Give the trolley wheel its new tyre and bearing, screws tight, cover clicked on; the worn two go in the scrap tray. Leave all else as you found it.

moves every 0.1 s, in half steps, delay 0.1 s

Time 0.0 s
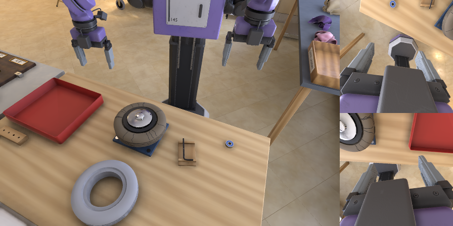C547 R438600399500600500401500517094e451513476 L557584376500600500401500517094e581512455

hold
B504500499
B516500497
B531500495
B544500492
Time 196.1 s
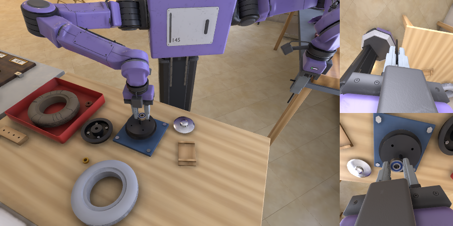C547 R476634368501600500400501507031e403562404 L610607375500600500456500410008e651553449

hold
hold
hold
hold
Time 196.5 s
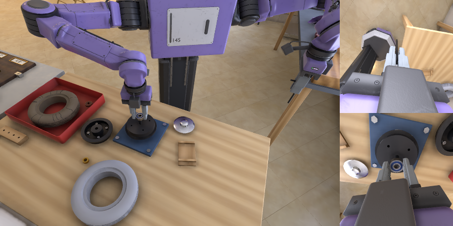C547 R475635369500600500400500507031e402563406 L610607375500600500456500410008e651553449

hold
R498502499
R498504499
R497512500
R497520500
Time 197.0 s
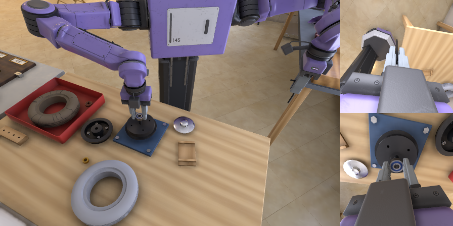C547 R475635369500600500400500507031e402563406 L610607375500600500456500410008e650553449

hold
R500512500
hold
hold
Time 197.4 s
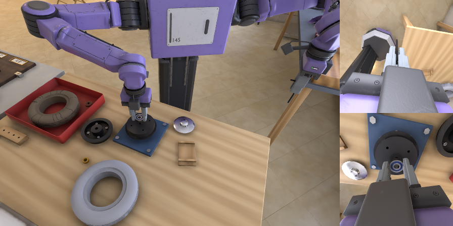C547 R475637369500600500400500507031e402564406 L610607375500600500456500410008e650553449

R500504500501500498500
hold
hold
R500508500500452500500
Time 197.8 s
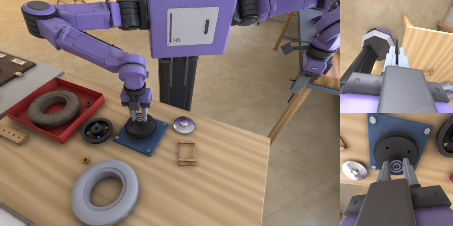C547 R475638369500600500400500507031e402564406 L610607375500600500456500410008e650553449

R500510500500406500500
R499512502500368500500
R499512502500352500500e498520499
R499512502500346500500
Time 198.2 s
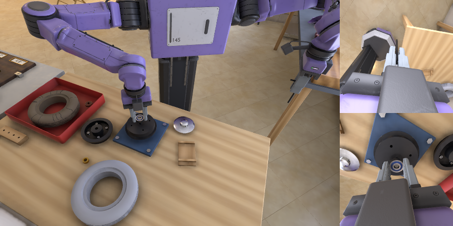C547 R475638369500600500405500470031e402564406 L610607375500600500456500410008e650553449

R499512502500342500500
R499512502500342500500
R500512500500342500500e497516500
R498512499500342500500e497518500
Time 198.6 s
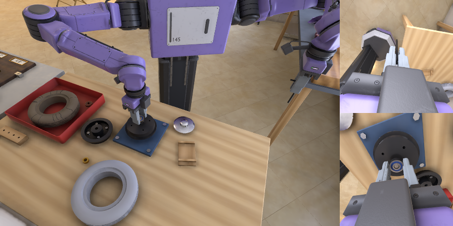C547 R475639369501600500458500409031e401567406 L610607375500600500457500410008e651552449

R498512499500342500500e497518500
R497512500500342500500e501514498
R497512500499342502500e501514498
R497512500499342502500e501514498
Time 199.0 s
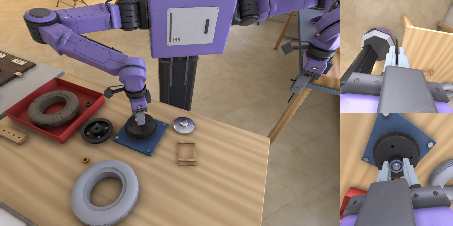C547 R475640369501600500540500408031e401569406 L610607375500600500457500410008e651552449

R498512499500350500500
R498510499500388500500
hold
hold
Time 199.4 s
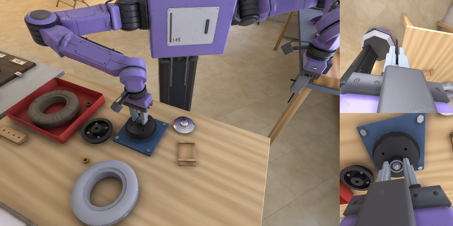C547 R475640369500600500593500464031e401570406 L610607376500600500456500410008e651552449

R498508499500488500500
hold
hold
hold
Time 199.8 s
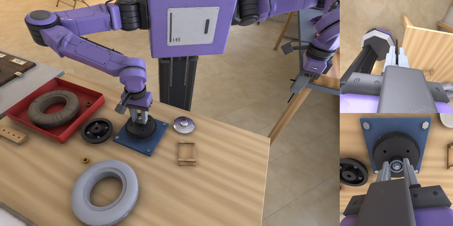C547 R475641369500600500597500476031e401571406 L610607376500600500456500410008e651552449

R498510499500546500500
R498514499500594500500
R498516499500632500500e502498497
R498516499502648501500e503498495
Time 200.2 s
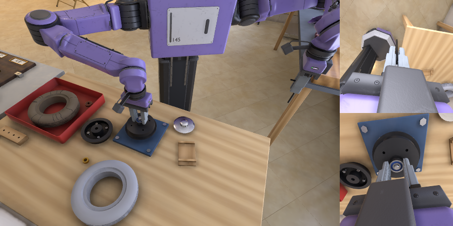C547 R475641369500600500591499459031e401570406 L610607376500600500456500410008e651552449

R498516499502656501500e500498497
R498516499503658500500
R500516500500658500500
R500516500500658500500
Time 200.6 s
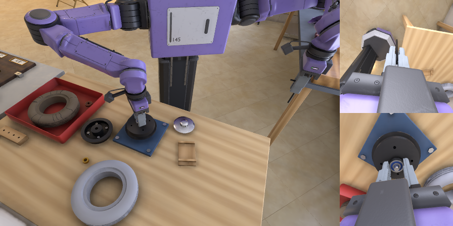C547 R475642369500600500533500406031e401569406 L610607376500600500456500410008e651552449

R500516500500658500500e502494497
R500516500503658500500e503498495
R497516500503658500500
R497516500503658500500
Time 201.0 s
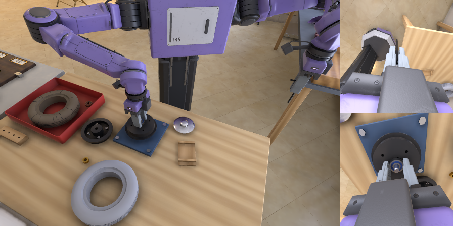C547 R475643369500600499451500413031e402568405 L610607376500600500456500410008e651552449

R497516500500658500500
R500514500500650500500e503496495
R500514500500612500500e502498497
R500510500
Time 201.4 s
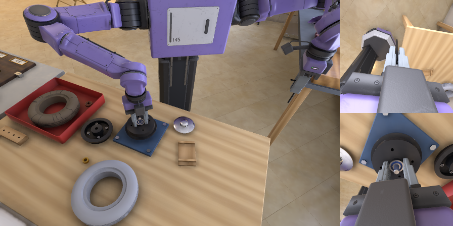C547 R475644369500600500402500478031e402566405 L610607376500600500457500410008e651552449

hold
hold
hold
hold
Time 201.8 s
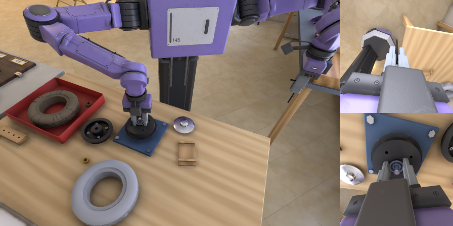C547 R475644369500600499400500505030e403566405 L610607376500600500456500410008e651553449

R498502499
R498498499
R498496499
hold
hold
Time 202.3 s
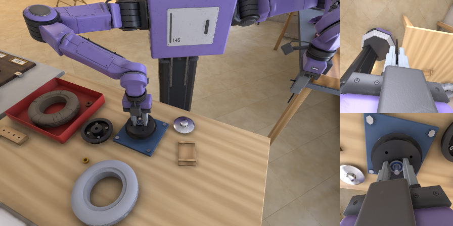C547 R475644369500600500400500506030e402566405 L610607375500600500456500410008e650553449

R498496499500502500500
hold
hold
R498496499500502500516
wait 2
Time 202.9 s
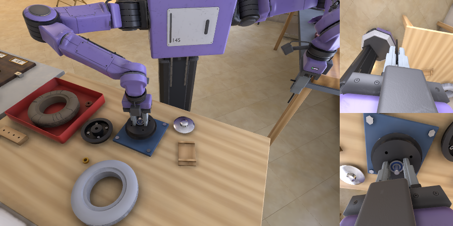C547 R475644369500600500400500506046e402566405 L610607375500600500456500410008e650553449

hold
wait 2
R502490501
R499472502
R494434498
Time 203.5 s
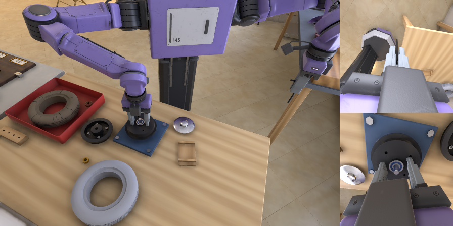C547 R475644368500600500400500507046e402566405 L610607375500600500456500410008e650553449

R481404489
R452410468
R418438446500500500490
R391470429
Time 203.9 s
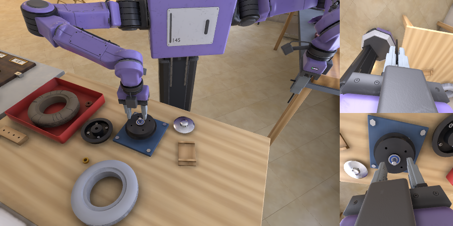C547 R472632367500600499400500507046e400563409 L610607375500600500456500410008e650553449

R376490419
R370500417502500501500
R370502417
R370504417e493514510
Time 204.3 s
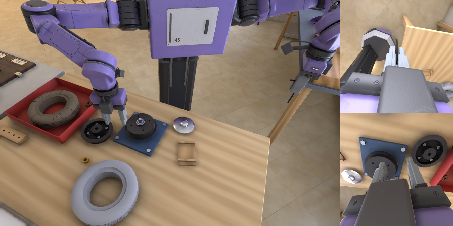C547 R455628355501600500400501507046e396566415 L610607375500600500456500410008e651553449

R373510416e500512497
R384536425
R401568436
R433604457
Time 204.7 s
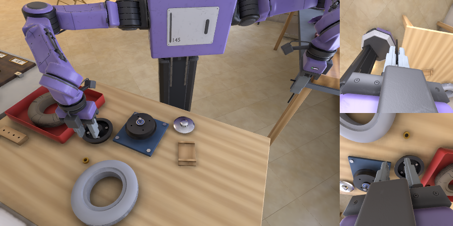C547 R435630342501600501400501507036e396567416 L610607375500600500456500410008e651552449

R463624476
R484600491
R495560497
hold
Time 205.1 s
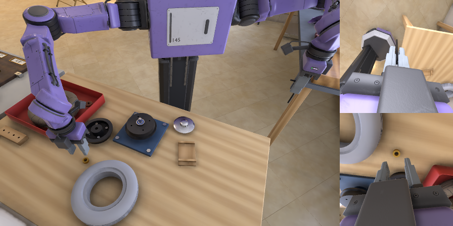C547 R427646336501600501400500507036e398570412 L610607375500600500456500410008e651552449

R502510501
hold
hold
R502534501
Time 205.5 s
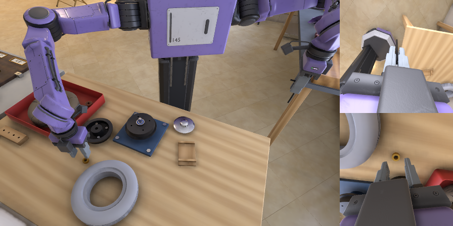C547 R427649336500600500400500507036e398570411 L610607375500600500456500410008e651552449

R502562501
R502570501
R500558500
R500534500
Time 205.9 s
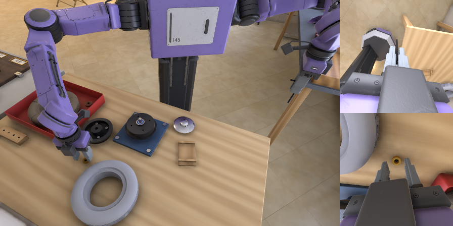C547 R427656337500600501400500507036e399571409 L610607375500600500456500410008e651552449

hold
hold
hold
hold
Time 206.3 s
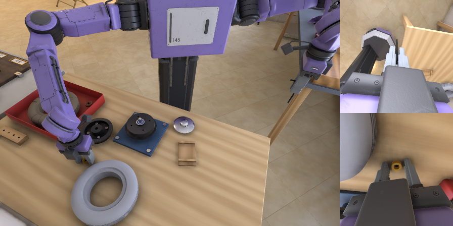C547 R427661337500600500400500507036e400572408 L610607375500600500456500410008e651552449

R500500500500500500464
hold
hold
hold
hold
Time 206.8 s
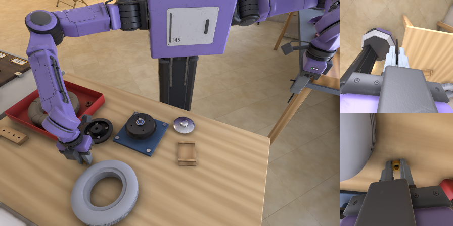C547 R427661337500600500400500507020e400572408 L610607375500600500456500410008e651552449

hold
R500464500
R500428500e488492521
R500396500e485488528
R502386501
R507384505
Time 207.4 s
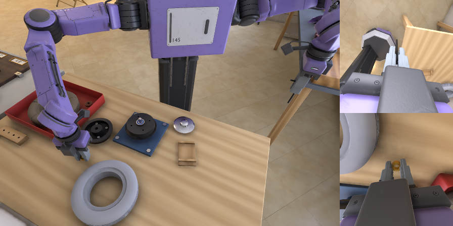C547 R427652336500600500400500507020e398571411 L610607375500600500456500410008e651552449

R518390513
R548418532
R580450553
R605478570
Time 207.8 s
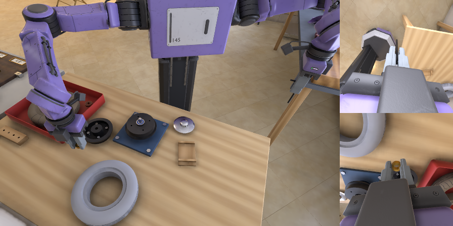C547 R430635338500600500400500507020e396568415 L610607375500600500456500410008e650552449

R616494578
R621500582
R621504582e508494486
R621504582e511492478
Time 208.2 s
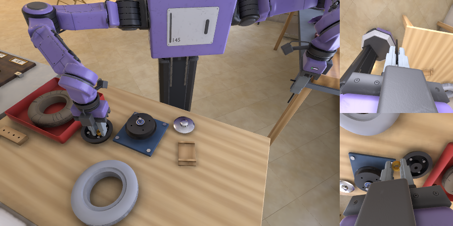C547 R446633349500600500400500507020e396567416 L610607375500600500457500410008e650552449

R621506582
R618514579
R607522574
R578522553
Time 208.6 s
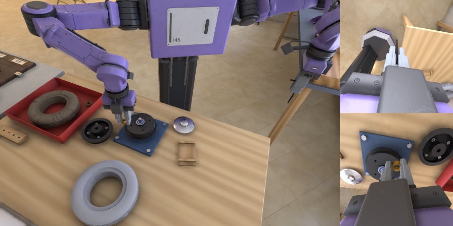C547 R465633362499600500400499507020e398565411 L610607375500600500457500410008e650552449

hold
hold
hold
hold
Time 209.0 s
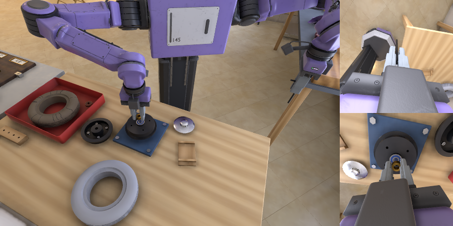C547 R475636368500600500400500507020e402563406 L610607375500600500456500410008e651552449

hold
R502502501
R502504501
R502510501
